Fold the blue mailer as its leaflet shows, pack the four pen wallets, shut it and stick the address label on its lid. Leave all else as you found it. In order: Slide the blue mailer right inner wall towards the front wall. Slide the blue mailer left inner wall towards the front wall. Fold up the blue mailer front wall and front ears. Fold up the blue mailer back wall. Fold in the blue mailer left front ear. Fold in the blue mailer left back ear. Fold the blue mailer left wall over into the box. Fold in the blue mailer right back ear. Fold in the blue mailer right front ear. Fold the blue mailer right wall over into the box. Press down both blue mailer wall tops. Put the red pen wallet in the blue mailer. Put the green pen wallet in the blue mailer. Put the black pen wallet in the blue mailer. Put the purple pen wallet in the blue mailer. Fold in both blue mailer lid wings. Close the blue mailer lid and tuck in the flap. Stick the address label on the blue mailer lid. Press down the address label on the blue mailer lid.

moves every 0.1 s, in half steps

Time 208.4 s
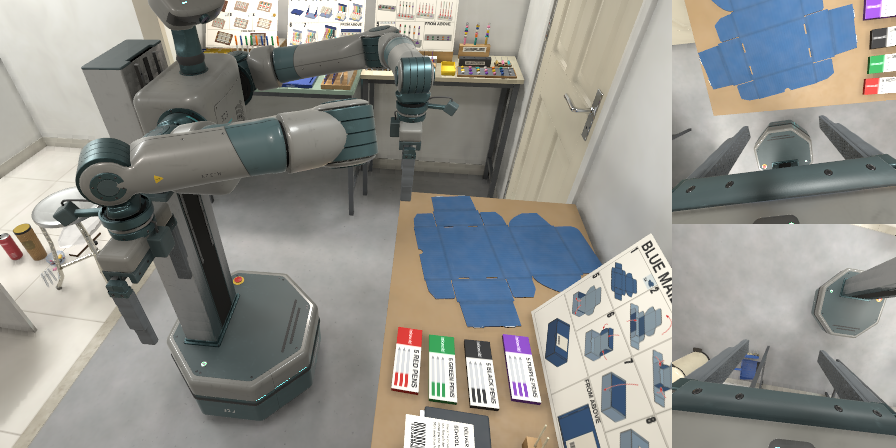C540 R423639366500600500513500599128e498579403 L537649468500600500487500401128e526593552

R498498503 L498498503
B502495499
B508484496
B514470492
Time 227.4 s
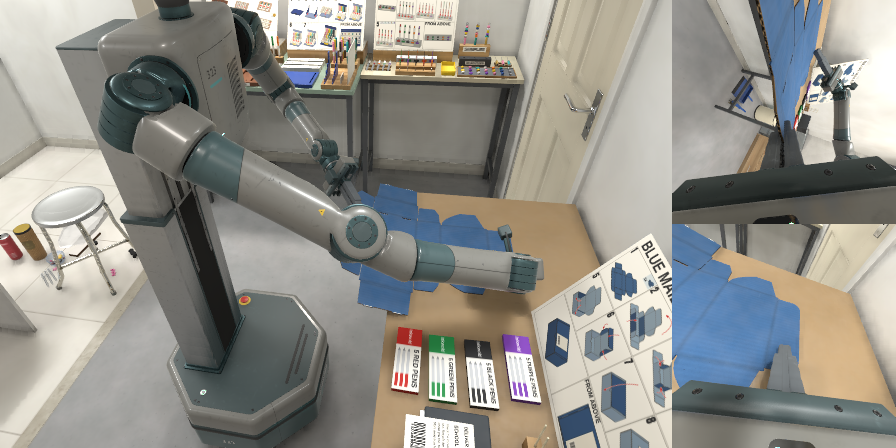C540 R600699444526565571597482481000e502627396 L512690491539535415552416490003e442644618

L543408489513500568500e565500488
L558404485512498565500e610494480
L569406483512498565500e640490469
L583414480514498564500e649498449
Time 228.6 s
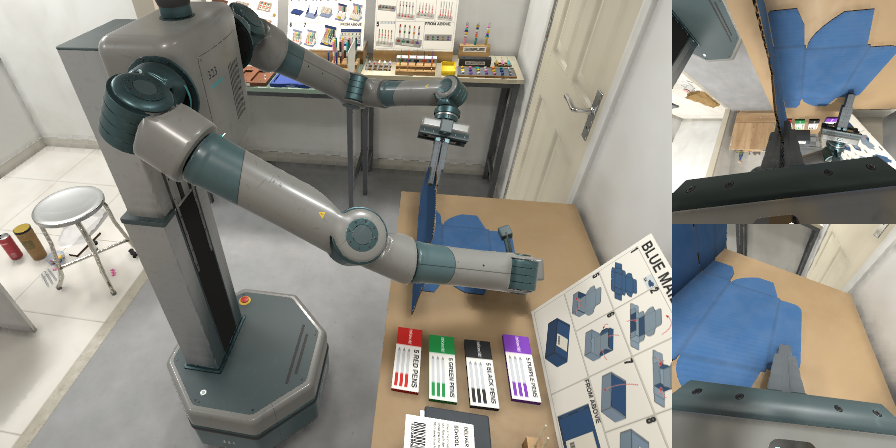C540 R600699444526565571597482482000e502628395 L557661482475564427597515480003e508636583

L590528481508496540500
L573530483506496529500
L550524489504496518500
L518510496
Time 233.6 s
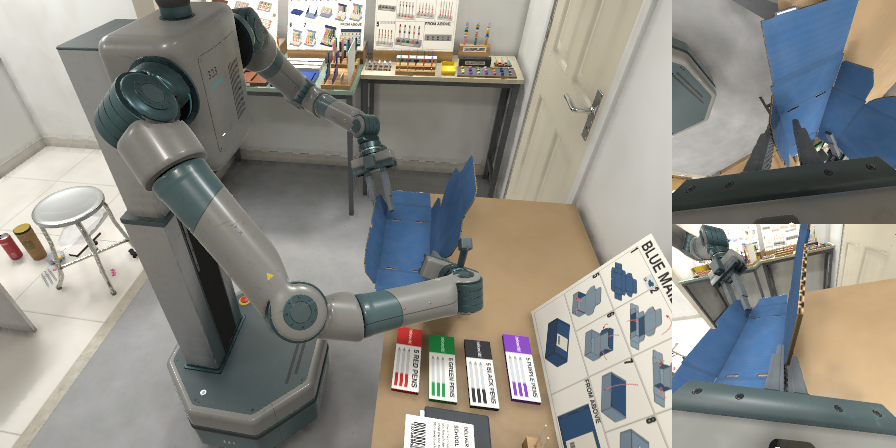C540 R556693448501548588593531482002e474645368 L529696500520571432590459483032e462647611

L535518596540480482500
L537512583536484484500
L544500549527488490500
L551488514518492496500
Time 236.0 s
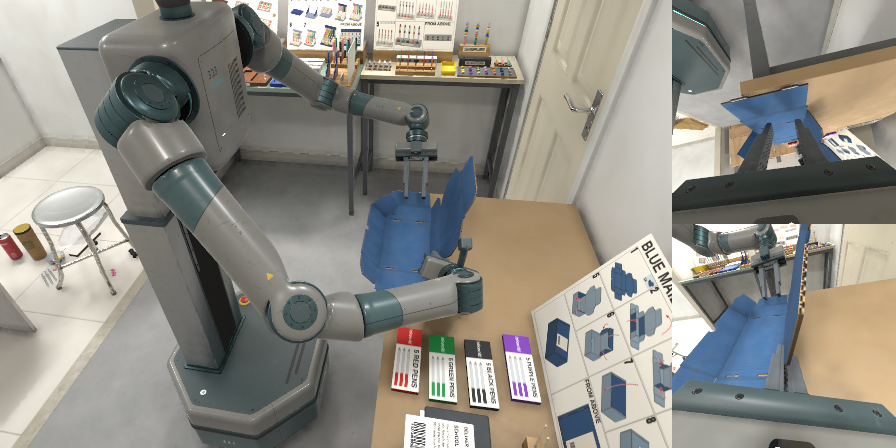C540 R556693448501548588593531482002e474645368 L555694514488559420598493481044e482645602

L610498507508500533500
L591500479508500530500
L547504440508500520500
L496506423
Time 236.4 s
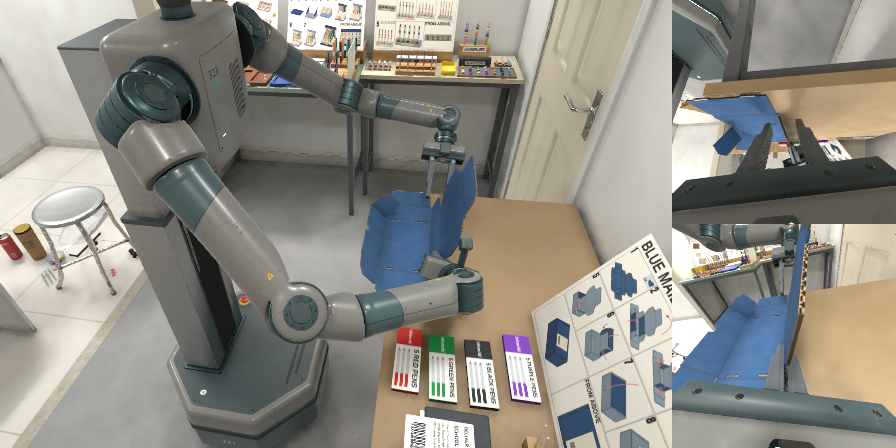C540 R556693448501548588593531482002e474645368 L569694509478559422597510480044e501641586

L450496442
L429484472502498497500
L428478483499498494500
L438480473497500493490
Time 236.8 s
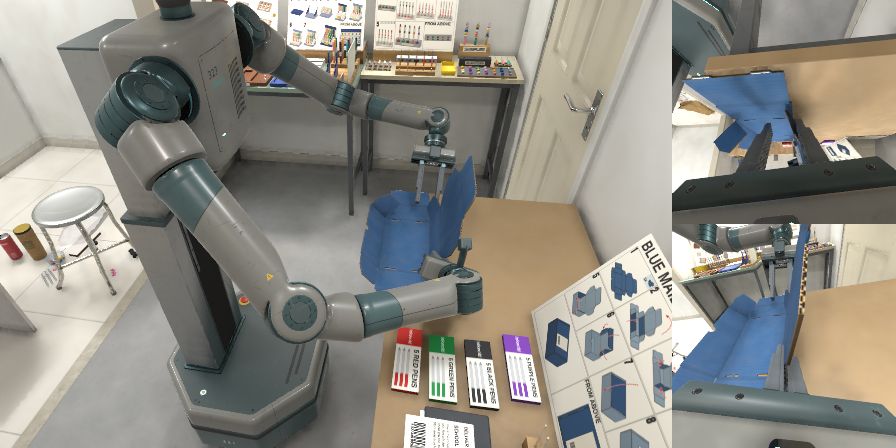C540 R556693448500548588593531483002e474645368 L558692503480561423598509481043e496644590

L449486454497500493500
L459492444499502492493
L471498438497502490500e490524480
L484502437497502490500e498526469
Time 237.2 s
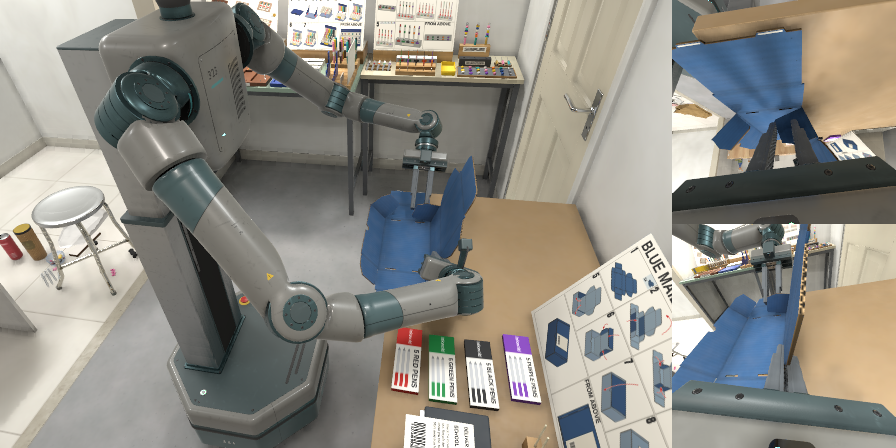C540 R556693448501548588593531483002e474645368 L553691495482561423598504481026e492646591

L502506445497500493500
L512506455499500494500
L514504470
L509502501502500497500
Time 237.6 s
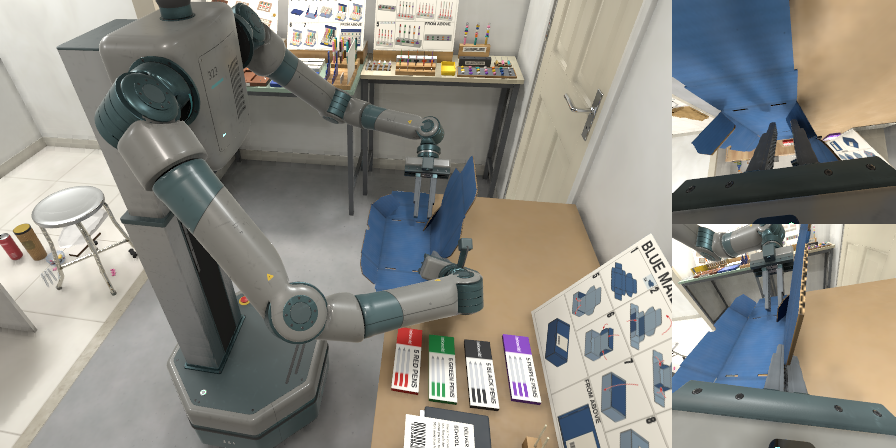C540 R556693448501548588593531482002e474645368 L554693487484561422598501481026e493649586

L507498556511500495500
L501496602519500494500
L487498626521500495500
L468502624517500497500
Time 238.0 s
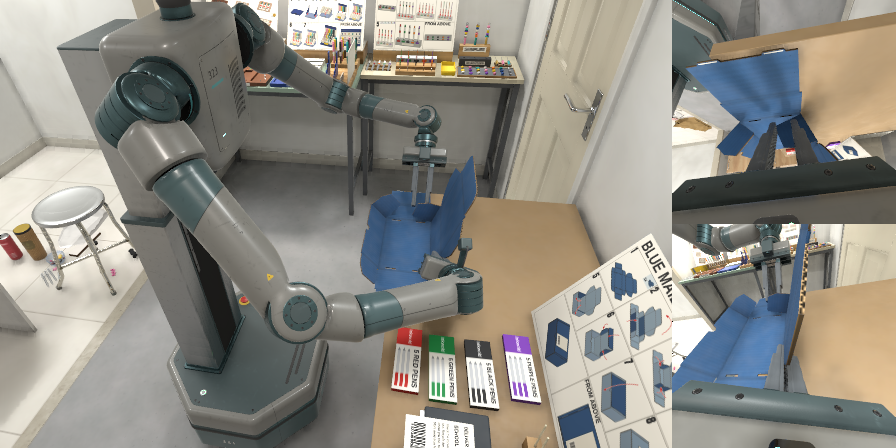C540 R556693448501548588593531482002e474645368 L553693503486568428598500481026e491644594

L444508617
L430510609506500499500
L419514607
L416512605
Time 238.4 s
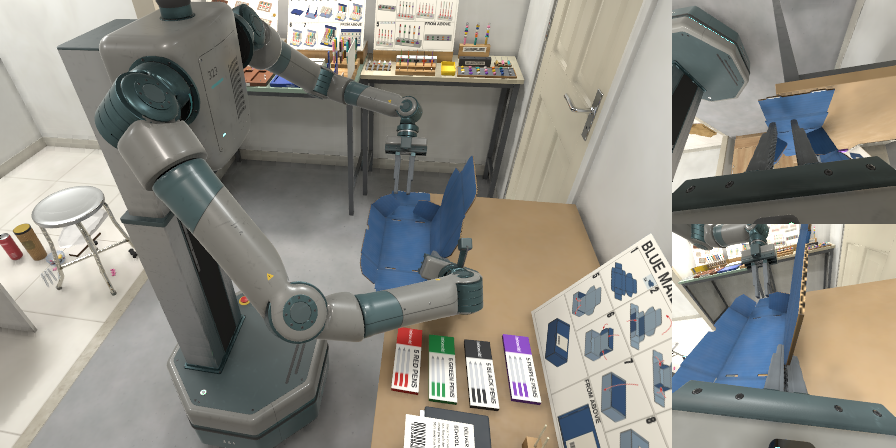C540 R556693448501548588593531482002e474645368 L541695522487571431598500481026e479638610

L414514603
L423520590
L447534558
L469548522
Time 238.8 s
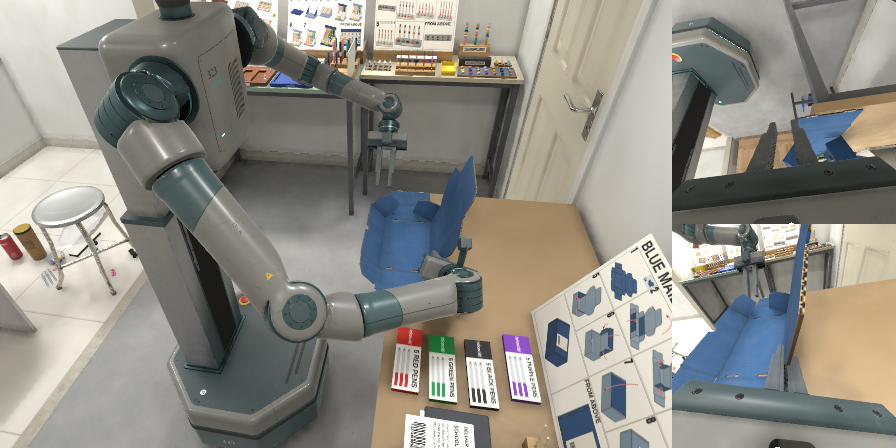C540 R556693448501548588593531482002e474645368 L530699536487571431598500481026e466630622

L484560501
L489554495
L492534497
hold
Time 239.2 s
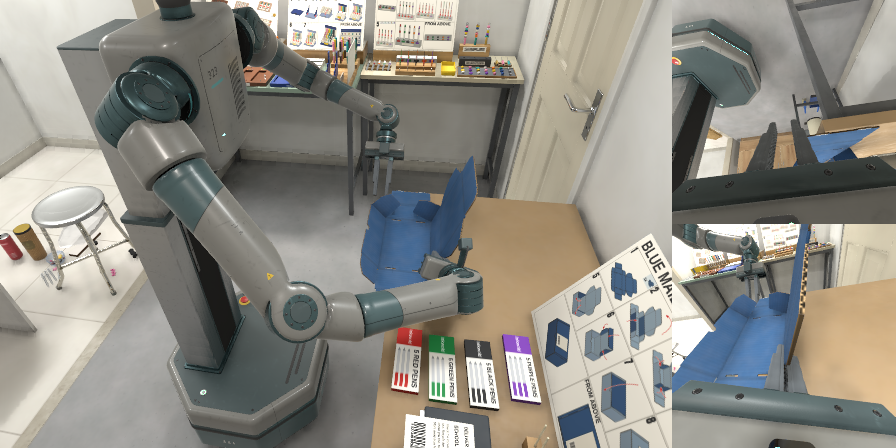C540 R556693448501548588593531482002e474645368 L528708536486571431598500481026e465634620

hold
hold
L513498495
L529498491
L540498489
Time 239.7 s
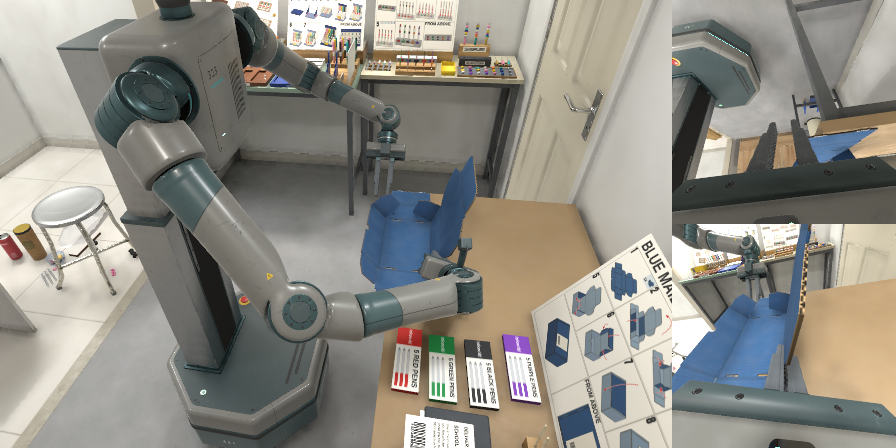C540 R556693448501548588593531482002e474645368 L530708536486571431598500481026e466635619

L540492489
L526460487
L510424485500500497500
L496404478504500488500e497464528
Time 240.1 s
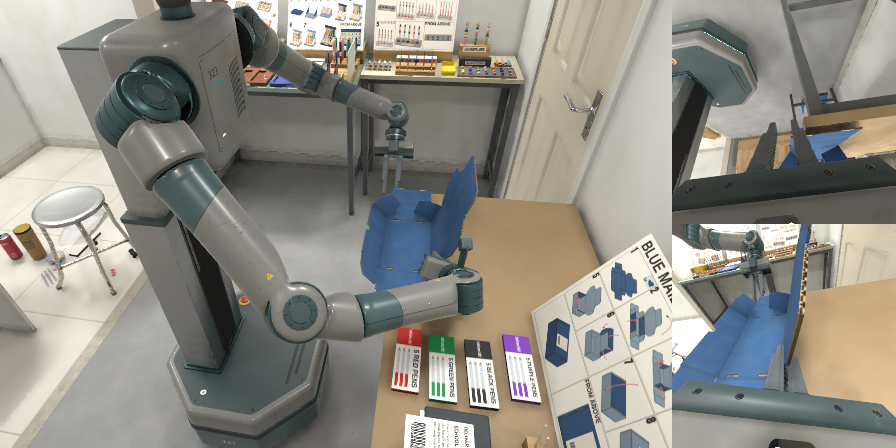C540 R557693448501548588593531482002e474645368 L536703534487571431598500481026e470635617

L487402464508500479510
L477412447513502465500
L470420432517502456532
L462442412522504449500
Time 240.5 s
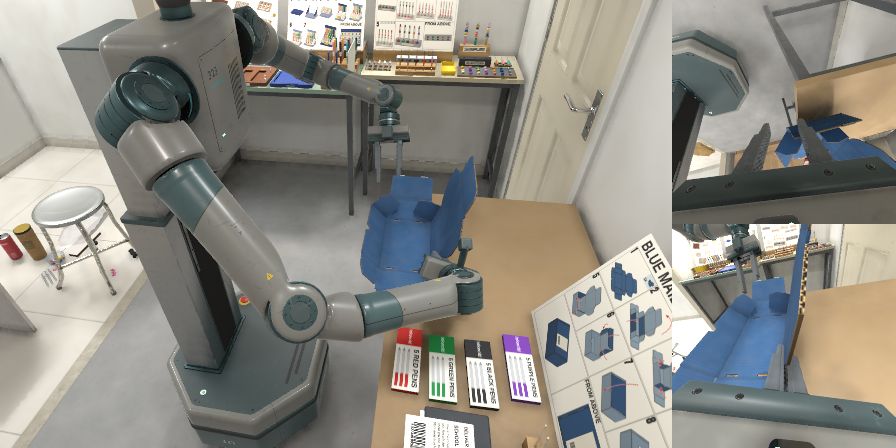C540 R556693448501548588593531482002e474646368 L533688526499577437597484480060e468627623

L463462397524500449524
L466490392524494453500e505588437
R497498500501502498500 L473508400522484459515e498616413
R497498500500502490500 L482512426517476473500
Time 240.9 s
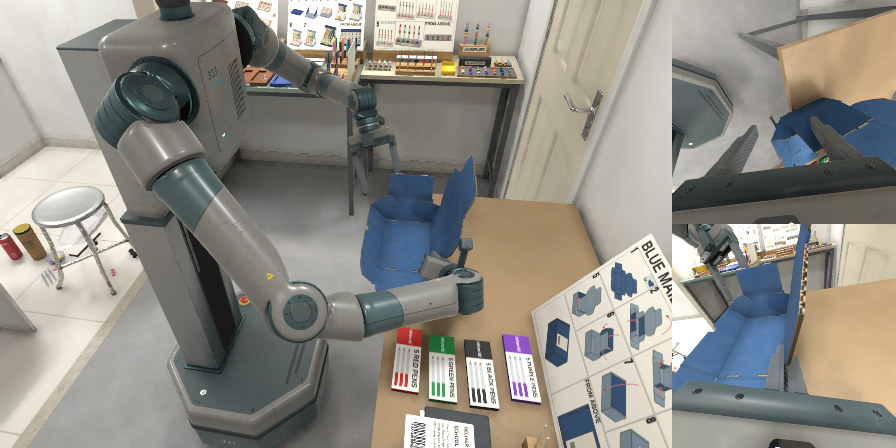C540 R556693448500548588593531483002e475645368 L528684511521583448590463477097e468638616

R493498500497502483500 L491506454512468486500
R492496501495502477500 L497504476509464494500
R492496501496500475500 L497504483508464499500
R490496503497500473500 L498504486507464500500
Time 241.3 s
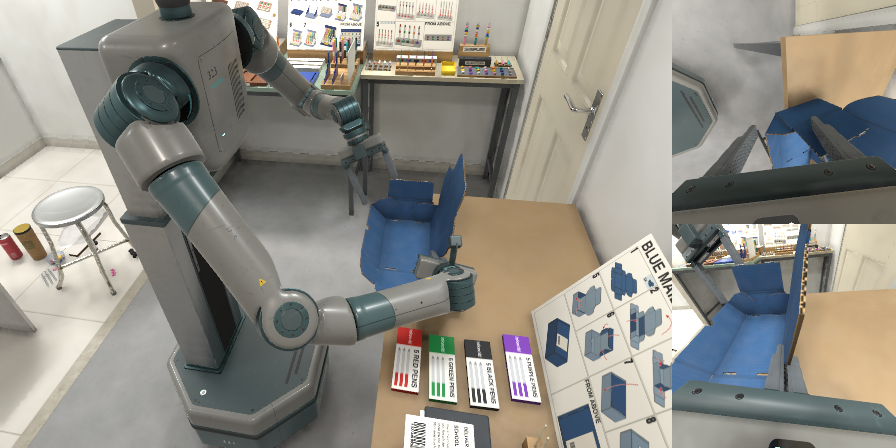C540 R555693448506549587596520482002e470647365 L526685502538584461589456493099e467652603

R492498501497500473500 L502502487507464500500
R492498501494500474500 L519500487507472500500
R492498501496500475500 L539498486510480500490
R494498501497502483500 L555498488510488500500
